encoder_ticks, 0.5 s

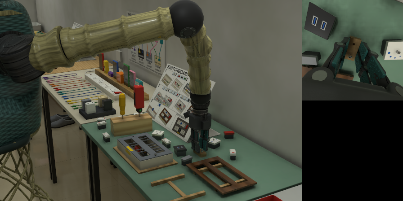R joints 112 42 28 98 -75 -42 -37, 730 -367 37, 0 0 -100, 98 -22 0, 26. Torso joints 831. Base. Camera -431 -1473 789, 60 73 -32, 77 -64 -2
3319,2522,2365,3162,1194,1565,1628,26,831,0,0,2048

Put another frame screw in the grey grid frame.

3316,2524,2367,3162,1191,1565,1629,0,831,0,0,2048
